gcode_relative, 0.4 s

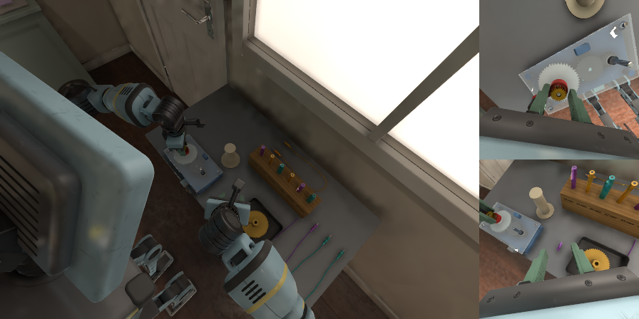R 472 -110 931, 48 33 -81, 57 -82 0, 45. L 497 171 860, -1 0 -100, -72 -69 1, 36. Base. Camera 345 -248 1574, 33 29 -90, 69 -72 2

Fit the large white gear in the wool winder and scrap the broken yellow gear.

T2 G91 G1 X0.1 Y0.3 Z0.1 A0.1 B-0.1 C1.4 S0.4
